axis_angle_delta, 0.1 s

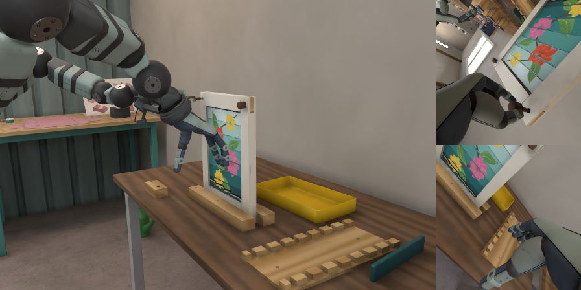R 501 -234 220, 0 0 -100, 100 0 0, 81, tips 13 -10 103, 18 89 104, 3 90 105, -11 90 102. L 652 111 320, 100 -1 -1, 1 100 1, 6, tips 13 -24 104, 14 -49 105, 6 -38 52, -8 -36 47. Base. Camera 163 -909 422, 48 85 -21, 87 -50 -3

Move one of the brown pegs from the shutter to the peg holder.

right position: 0.0 0.0 0.0; rotation: -0.99 -0.14 -0.05 0.1
left position: -2.4 0.2 -0.3; rotation: -0.10 0.90 0.43 1.2; gripper: 0.0; thumb: 0.2 -1.4 -0.4; index: 0.2 1.4 -0.6; middle: 0.0 0.0 0.1; ring: 0.0 0.0 0.0
